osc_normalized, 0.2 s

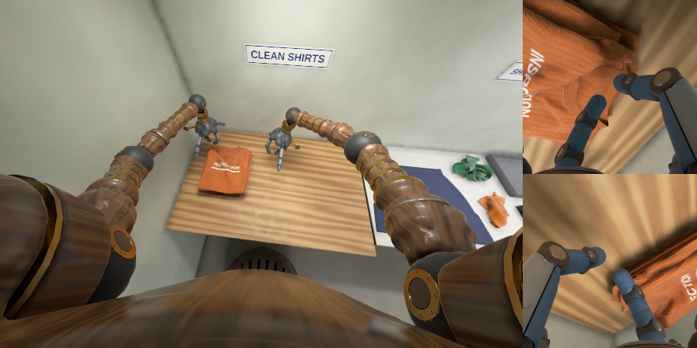R 774 -10 933, -14 31 -94, -19 93 33, 20, tips 0 -20 179, 146 0 157, 0 20 179, -146 0 158. L 797 378 973, 0 0 -100, 38 93 0, 20, tips 0 20 179, 146 0 157, 0 -20 179, -146 0 158. Base. Head 5 60. Camera 107 8 1820, 49 4 -87, 9 -100 0

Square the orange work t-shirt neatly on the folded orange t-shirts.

[0.000, 0.000, 0.000, 0.000, 0.000, 0.000, 0.79, 0.000, 0.000, 0.000, 0.000, 0.000, 0.000, 0.000, 0.000, 0.000, 0.000, 0.000, 0.000, -0.004, -0.010, 0.002, 0.000, 0.001, 0.007, 0.80, 0.000, 0.000, 0.000, 0.000, 0.000, 0.000, 0.000, 0.000, 0.000, 0.000, 0.000, 0.000, 0.000, 0.000, 0.000, 0.000, 0.000]
